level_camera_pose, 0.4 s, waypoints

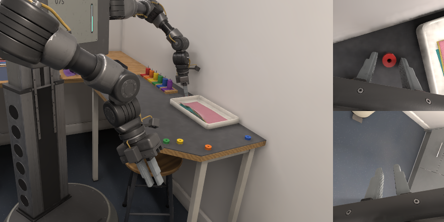R 15 473 623, 48 85 -22, 77 -53 -35, 21. L 167 547 1534, 26 97 0, 1 0 -100, 43. Base. Camera 563, 4 40 92, 100 -10 0
R504618406548585478577447465021 L542637633526597500501500400043 B500500500

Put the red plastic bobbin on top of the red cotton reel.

R504618406547585478577448464021 L542637633526597500501500400020
